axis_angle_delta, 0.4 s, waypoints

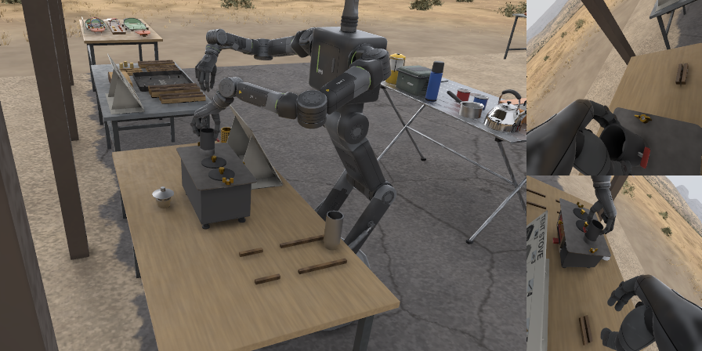R 450 -341 342, 0 0 -100, 71 71 0, 34, tips 15 22 124, 24 71 125, 6 72 125, -10 40 66, -21 39 60. L 562 -6 265, 1 0 -100, -73 68 -1, 48, tips 15 -12 125, 24 -75 126, 6 -76 125, -10 -43 55, -22 -42 51. Base. Camera 1004 1483 883, -37 -81 -45, -92 40 4

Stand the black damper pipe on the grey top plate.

right position: 0.0 0.1 0.0; gripper: 3.4; thumb: 0.0 0.0 0.0; index: 0.0 0.0 0.0; middle: 0.0 0.0 0.0; ring: 0.0 0.0 0.0; little: 0.0 0.0 0.0
left position: -0.1 0.1 0.0; rotation: 0.70 0.71 0.06 0.3; gripper: 5.4; thumb: 0.0 0.3 0.0; index: 0.0 -0.3 0.0; middle: 0.0 -0.3 0.0; ring: 0.0 0.0 0.0; little: 0.0 0.0 0.0
base: 0.0 0.0 0.0
